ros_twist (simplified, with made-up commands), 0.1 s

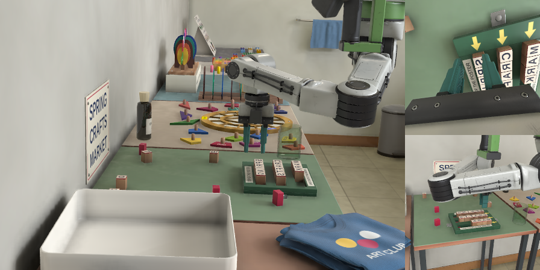R 659 96 71, -1 0 -100, -100 8 1, 35. Base. Camera 770 1767 508, 2 -97 -24, -100 -3 3

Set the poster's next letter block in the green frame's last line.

twist: {linear: {x: 0.190, y: -0.163, z: -0.021}, angular: {x: 0.00, y: 0.03, z: -0.10}}
gripper: {position: 0.035}
cmd_vel: {linear: {x: 0.000, y: 0.000}, angular: {z: 0.00}}
